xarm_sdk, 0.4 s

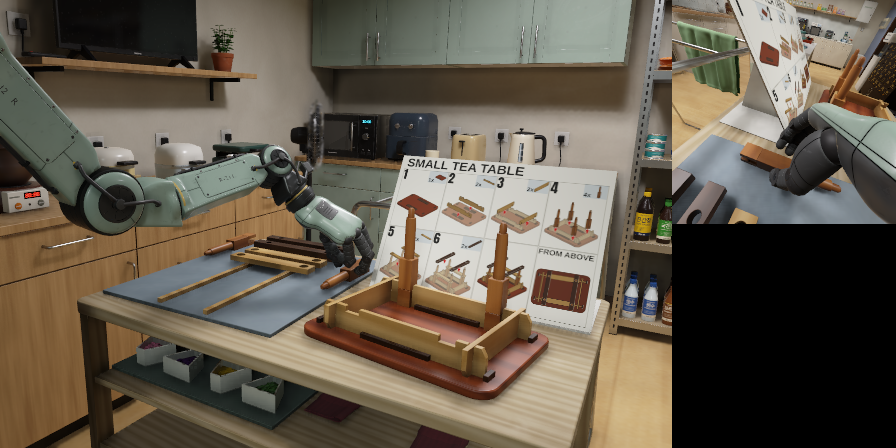R 727 -333 46, 40 -5 -91, -13 -99 0, 34, tips 19 30 149, 30 83 150, 8 82 150, -13 48 79. Base. Camera -320 -729 381, 90 37 -22, 38 -92 2
arm.set_servo_cartesian([727.4, -332.5, 46.4, -179.8, -24.0, -7.8])
arm.set_gripper_position(249)
arm.move_thumb(19.4, 29.7, 148.7)
arm.move_index(30.4, 82.7, 150.3)
arm.move_middle(8.1, 82.3, 150.1)
arm.move_ring(-13.3, 48.3, 79.5)
base.move(0.0, 0.0, 0.0)

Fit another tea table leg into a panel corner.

arm.set_servo_cartesian([726.8, -333.0, 31.0, -180.2, -24.1, -8.1])
arm.set_gripper_position(250)
arm.move_thumb(19.5, 29.5, 148.7)
arm.move_index(30.4, 82.8, 150.3)
arm.move_middle(8.1, 82.2, 150.1)
arm.move_ring(-13.3, 48.3, 79.6)
base.move(0.1, 0.0, 0.0)
